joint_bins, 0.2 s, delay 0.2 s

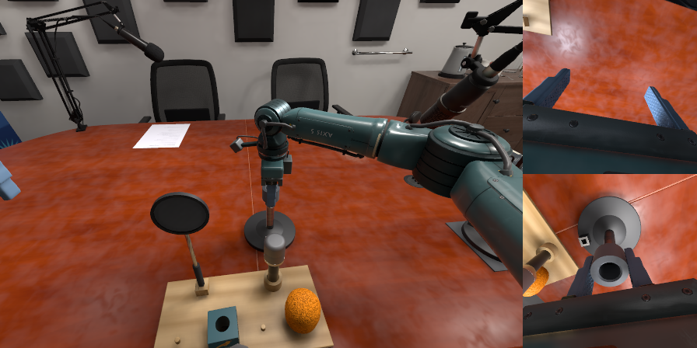R joints 91 17 -92 70 -89 89 -29, 549 -73 144, 0 -1 -100, 99 -13 0, 42. L joints 132 71 -110 100 -74 107 -152, 401 399 314, 0 0 -100, 0 100 0, 110. Torso joints 330. Base. Camera 116 -8 524, 81 -7 -58, -9 -100 0

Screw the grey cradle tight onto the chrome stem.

128 128 128 128 128 128 200 75 128 128 128 128 128 128 128 255 128 128 128 128
